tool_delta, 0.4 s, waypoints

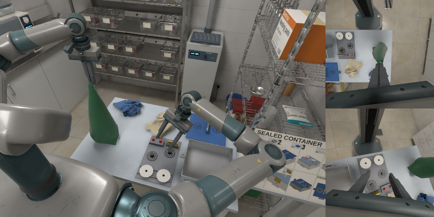R 21 719 549, -41 90 -15, -74 -24 63, 70. L -329 503 737, 0 100 0, -99 0 12, 3. Base. Camera 912, 1 68 74, 100 -2 0

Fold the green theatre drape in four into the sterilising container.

R503532508484515519500 L501498489500500536501 B500500500
